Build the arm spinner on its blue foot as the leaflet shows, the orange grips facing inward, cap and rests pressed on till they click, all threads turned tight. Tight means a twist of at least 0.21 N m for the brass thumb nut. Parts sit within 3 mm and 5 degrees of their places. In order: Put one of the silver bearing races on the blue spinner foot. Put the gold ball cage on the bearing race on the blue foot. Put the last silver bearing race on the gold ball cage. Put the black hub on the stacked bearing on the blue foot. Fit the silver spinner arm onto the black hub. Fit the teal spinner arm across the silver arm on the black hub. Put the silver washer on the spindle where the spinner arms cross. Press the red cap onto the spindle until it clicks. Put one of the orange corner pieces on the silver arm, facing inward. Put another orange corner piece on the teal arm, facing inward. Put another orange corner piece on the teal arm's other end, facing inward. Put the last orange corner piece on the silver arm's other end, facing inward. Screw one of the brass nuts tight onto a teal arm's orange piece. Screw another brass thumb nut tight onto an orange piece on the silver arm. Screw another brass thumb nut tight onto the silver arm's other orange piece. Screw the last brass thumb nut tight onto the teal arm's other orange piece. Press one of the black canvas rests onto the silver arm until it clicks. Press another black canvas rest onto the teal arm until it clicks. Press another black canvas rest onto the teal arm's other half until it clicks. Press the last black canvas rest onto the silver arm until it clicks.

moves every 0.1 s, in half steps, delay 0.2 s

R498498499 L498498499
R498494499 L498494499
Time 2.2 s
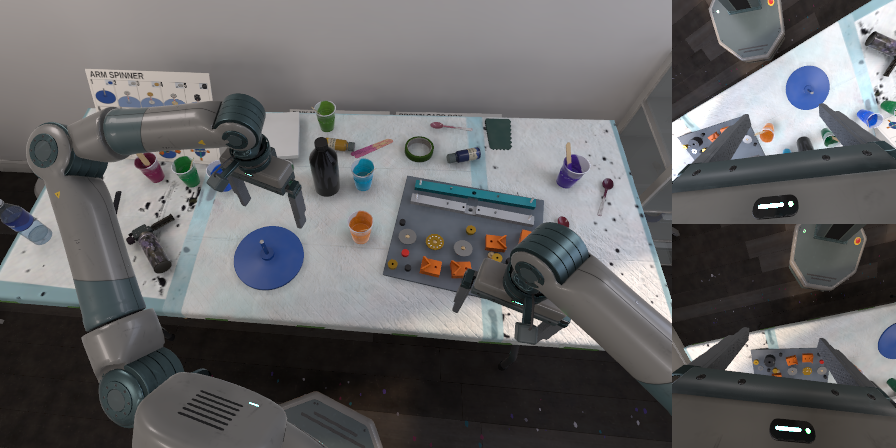C558 R558689311500600500410500543128e606635242 L451684370500600500410500543128e367632370

R498484499e501486503 L498484499e503486502
R499466497e501468503 L499468497e502470501
R499448497e501452503 L499448497e502452501
R498432496e498442503 L498432496e504442500
R498430496e498440503 L498428496e504440500
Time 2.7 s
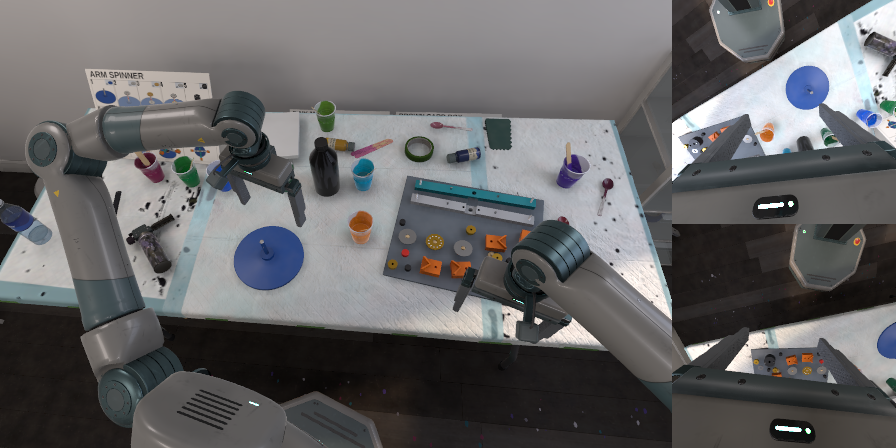C558 R558687311500600500410500543128e606633242 L451682370500600500410500543128e367631370

R498432499e498440503 L498432499e504442500
R498438499e500442504 L498440499e503444502
R498440499e500442504 L498440499e503444502
R498442499e500442504 L498442499e503444502
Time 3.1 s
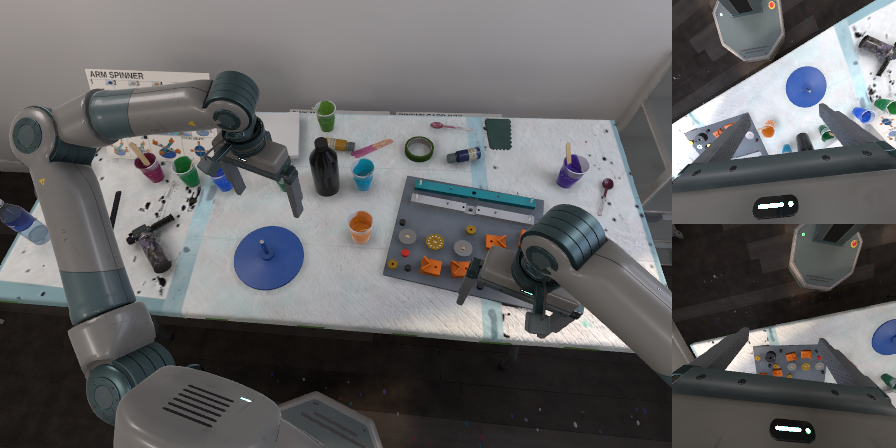C558 R558675310500600500410500543128e605622242 L451670370500600500410500543128e368619370

R498442499e501444503 L499442497e502444501
R499444497e501446503 L499444497e502446501
R499444497e501446503 L499446497e502446501
R499450497e502448504 L498450499e501448503
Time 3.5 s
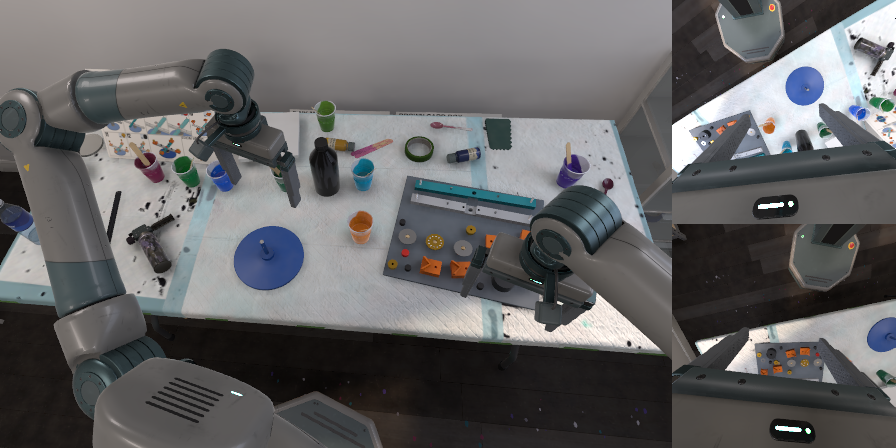C558 R558667311500600500410500543128e605613242 L451662370500600500410500543128e368610370

R498460499e502454504 L498460499e500454504
hold
hold
hold
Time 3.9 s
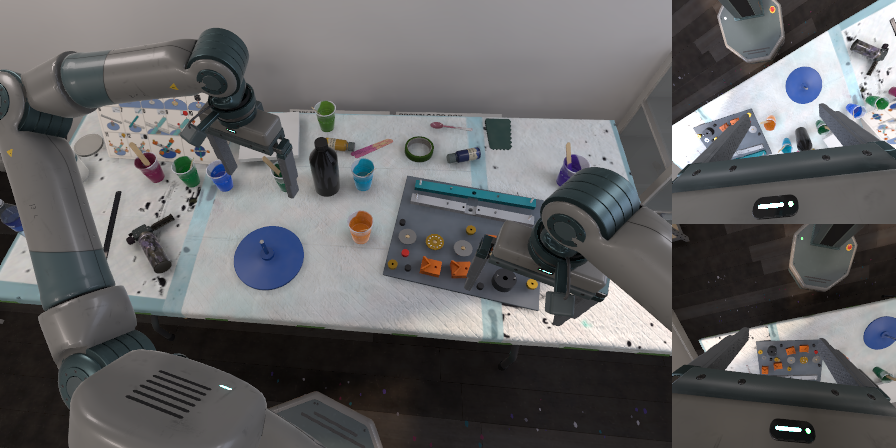C558 R558659311500600500410500543128e606606242 L451654370500600500410500543128e368603370

hold
hold
R498496496 L498496496 B500500501
B502499508
B504497520
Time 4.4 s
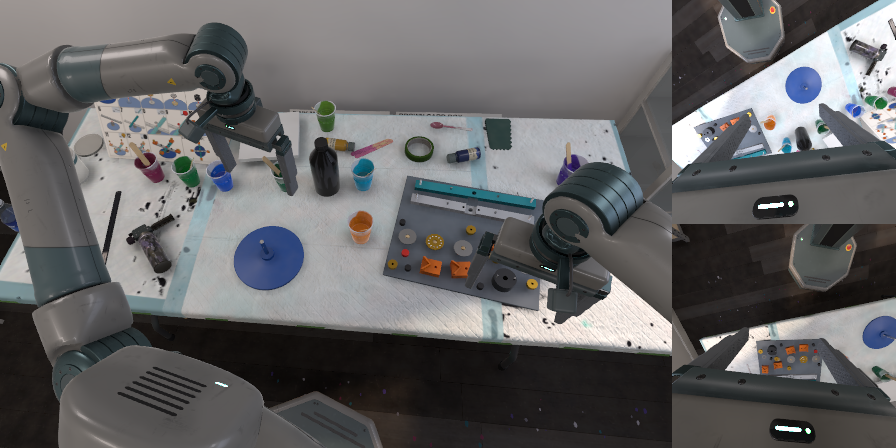C558 R558659311500600500410500543128e606605242 L451654370500600500410500543128e367602370

B508496534
B511494546
B513493557
B515492567
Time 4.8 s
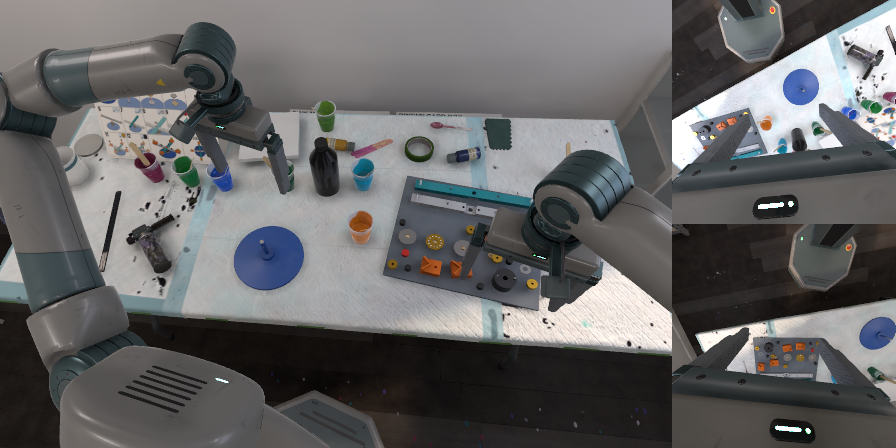C558 R555659319500600500407500537128e607605258 L444653371500600500407500537128e359602365

B517492574
B518491578
B518490580
B518490580
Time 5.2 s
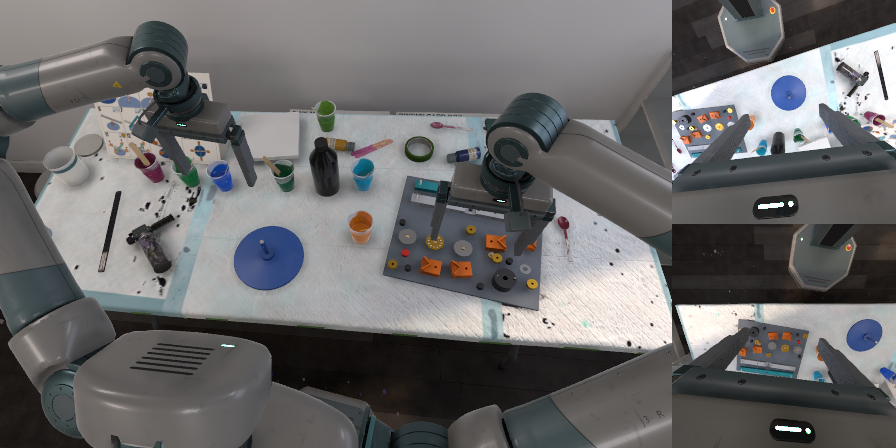C558 R543659343500600500402500518128e606605294 L424654373500600500402500518128e341602349

B517491577
B516492571
B514493562
B512494552
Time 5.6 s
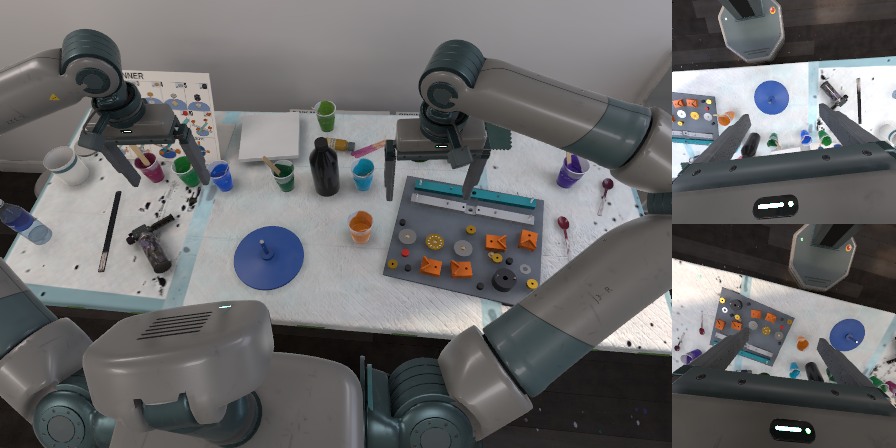C558 R526659364500600500400500498128e600605324 L404654370500600500400500498128e329602333

B509495540
B506496527
B503498513
hold
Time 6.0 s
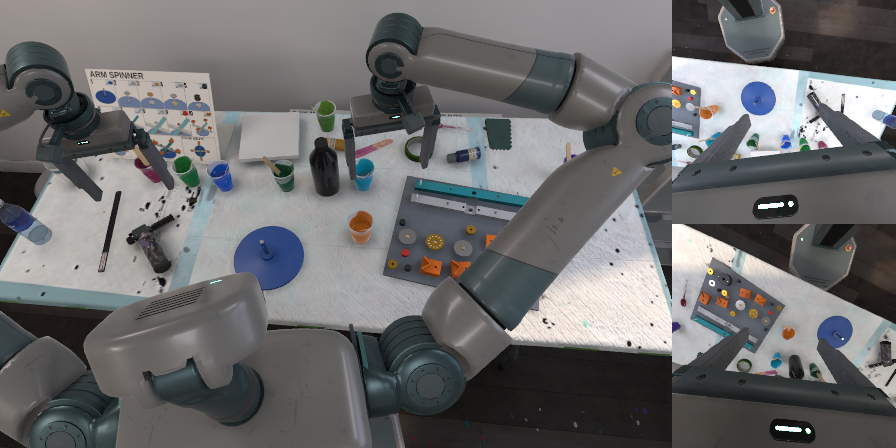C558 R509659379500600500402500482128e588605353 L388654365500600500402500482128e320602315

hold
hold
hold
R503518502500500500460 L495500476
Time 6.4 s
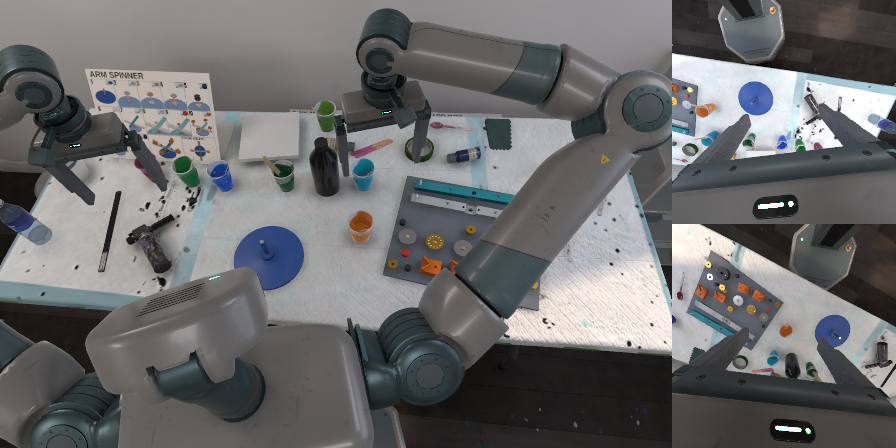C558 R508659380500600500402500481128e588605354 L387653364500600500402500481128e320602315

R510542506500500500460 L494498452
R521582512500500500460 L489498417
R528612519500498500477 L484496393e463504436
R534640525 L481498375e457506423
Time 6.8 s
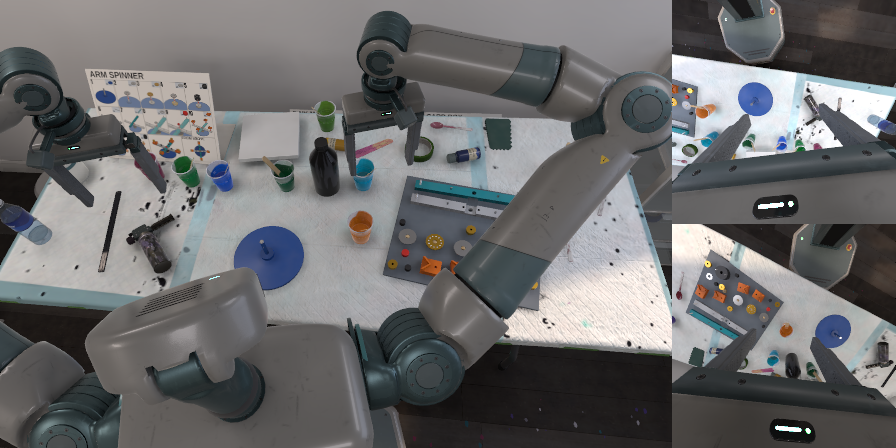C558 R509662381500600500402500481077e589608354 L386654361500600500402500481128e318603311

R538656527500496500500 L480498369e457508419
R538664530 L479500367e458512417
R538666530502496501500 L480500369e462514419
R540666531 L483498380e467514427
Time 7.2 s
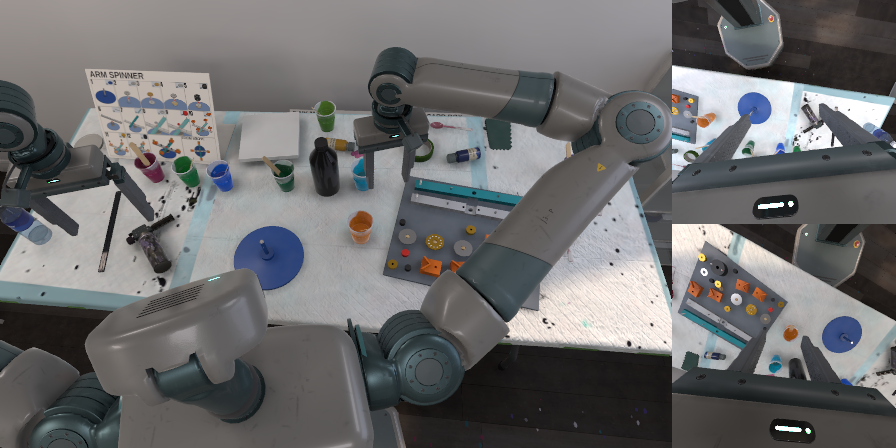C558 R514683385500600499402500480065e594621356 L384653343500600501402500481128e311604299

R541666529503496499500 L485498396e472514437
R541668529503496499500 L488498418
R540668531e509570508 L491500441
R540664531502496501500e505564508 L495500465
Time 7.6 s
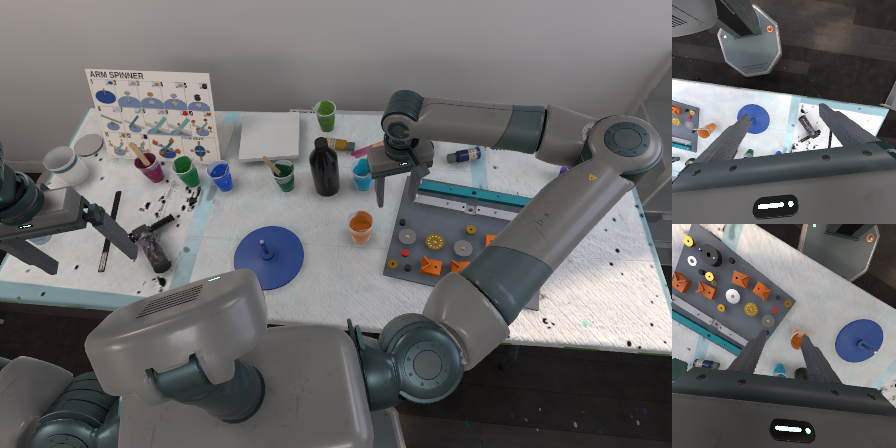C558 R520709390500600499402500478065e597633356 L381654325500600501402500481128e306606288

R538658530
R536644526
R532628524503498499500 L500498496
R527606521
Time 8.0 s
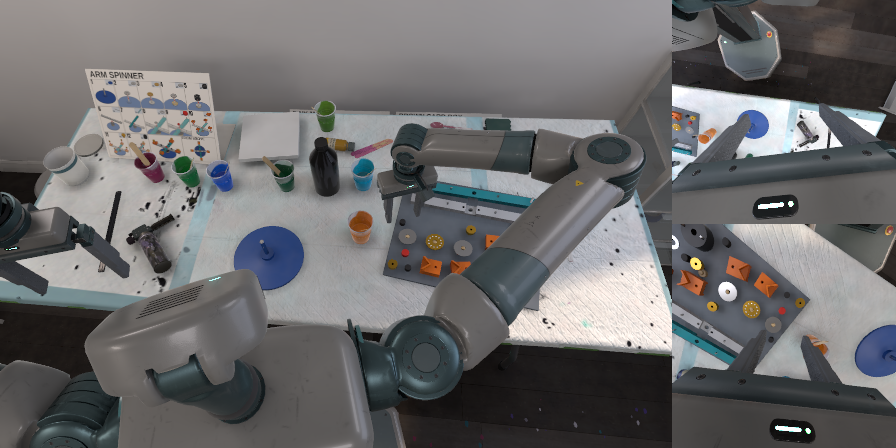C558 R526735395500600499403500476065e598643358 L380654319500600500402500481128e305607285

R520588517
R516566512
R512546507
R507526504
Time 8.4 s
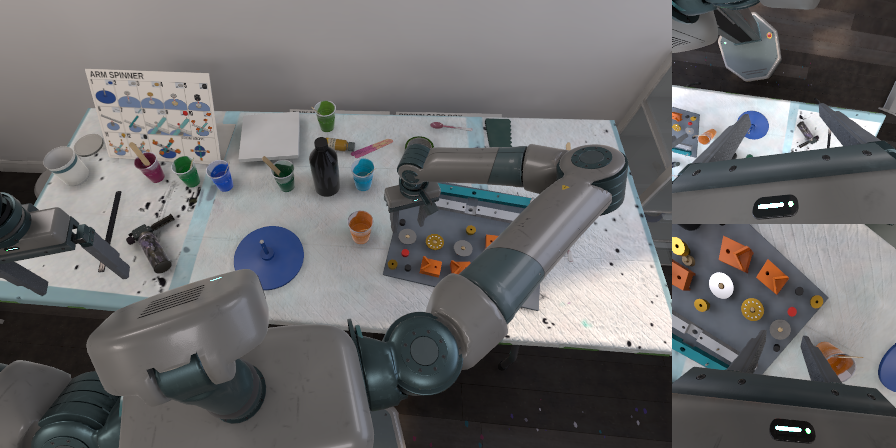C558 R530752398500600499403500475065e597650359 L380654319500600500402500481128e305606285

hold
hold
hold
hold
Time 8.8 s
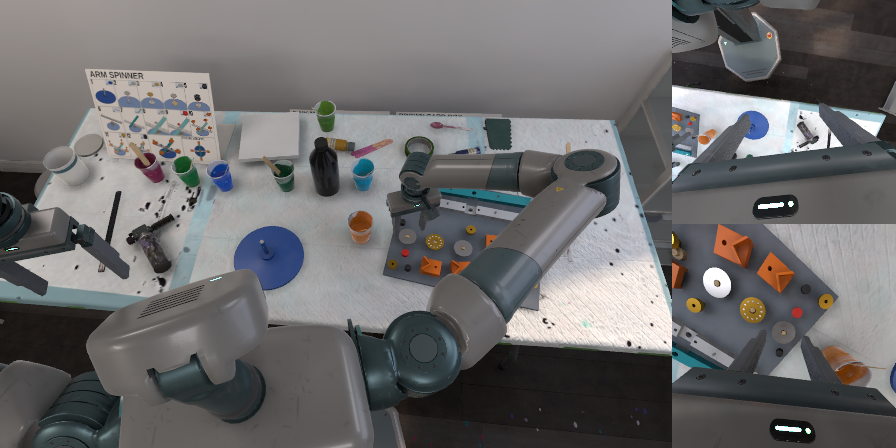C558 R531757399500600500403500475065e596652360 L380654319500600500402500481128e305606285

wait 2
L499498495
R499496497
Re495492504 L499496495
hold
L500498496
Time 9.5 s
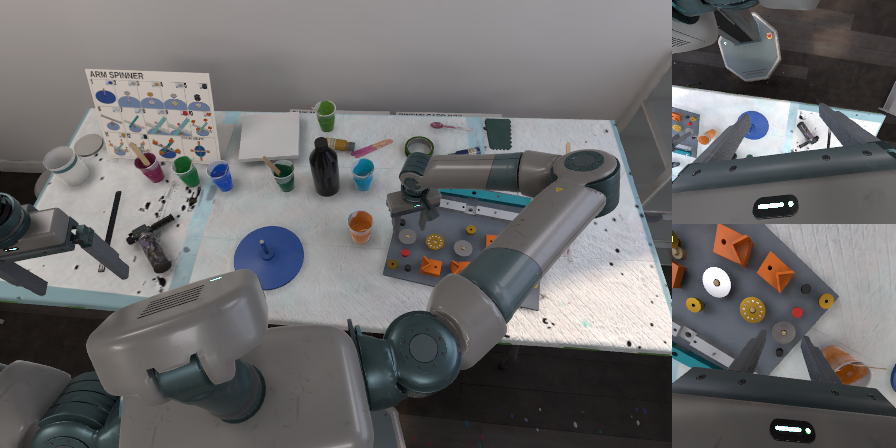C558 R531757399500600500403500475065e596651360 L380653319500600500402500481128e305607285

hold
hold
R502516501
R502532501500498500500
R502550501
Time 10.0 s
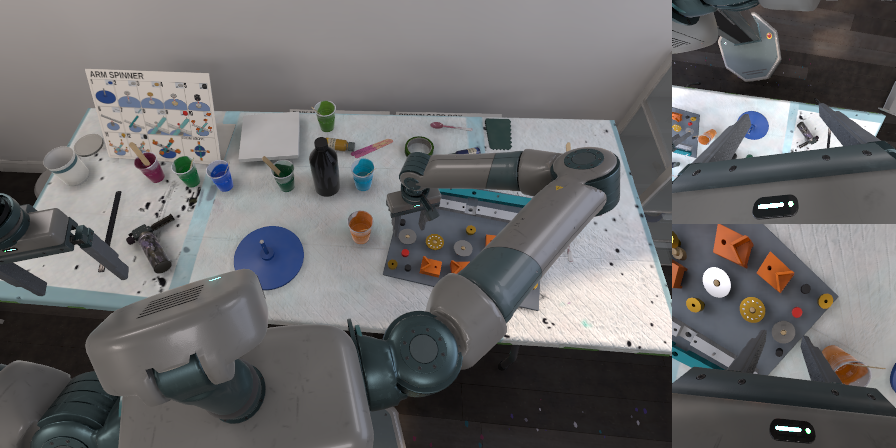C558 R531756399500600500403500475065e596651360 L380653319500600500402500481128e305606285

R500554500
R499548497
R501536498
R501522498
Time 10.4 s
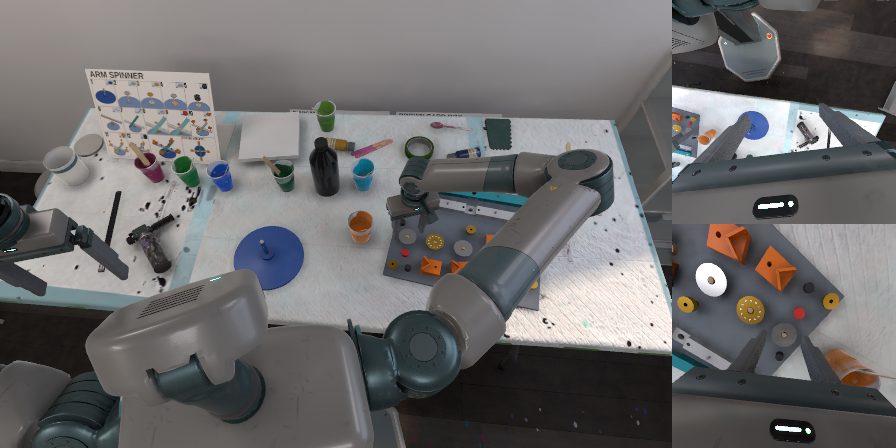C558 R531764399500600500403500475065e594654362 L380653319500600500402500481128e305606285

hold
hold
hold
hold
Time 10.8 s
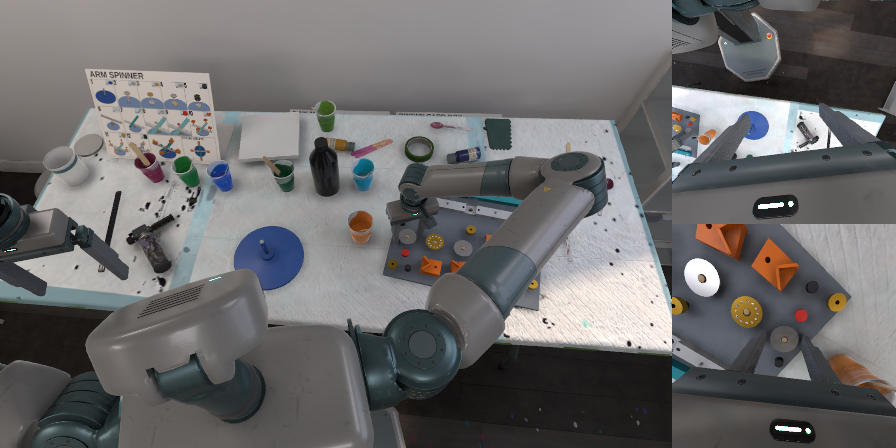C558 R531767399500600500403500474065e594656362 L380653319500600500402500481128e305606285

R499498497500500500460
R499498497500500500460
R499498497500500500460
R501498498500500500490
R500496500500500500490
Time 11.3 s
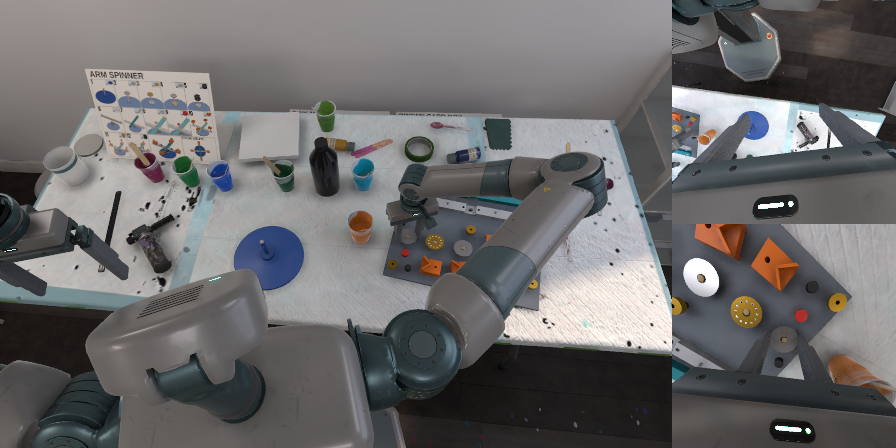C558 R531768399500600500403500474049e594656362 L380653319500600500402500481128e305606285

R500486500500500500490
R498470499
R498444499
R497418498e512462488 Le499500502
R483386501e507448492
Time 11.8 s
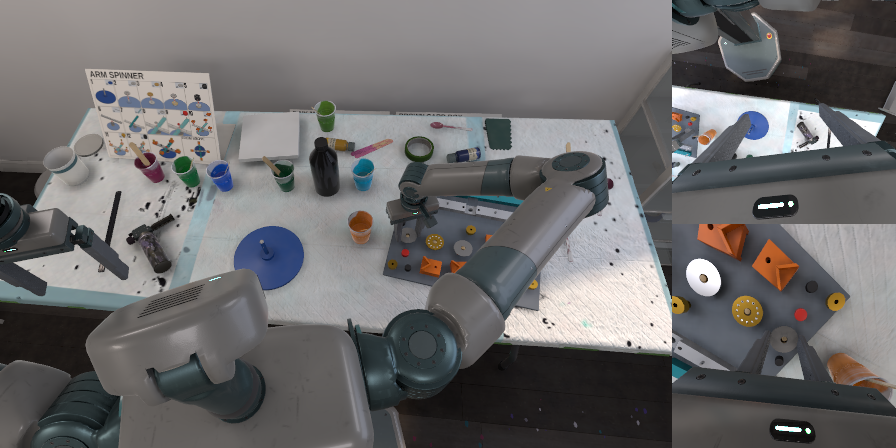C558 R531766400500600500403500474049e594656362 L380653319500600500402500481128e305606285

R466362506e496438502
R434358514e470436527
R405368523e442438551
R372400531e410448577
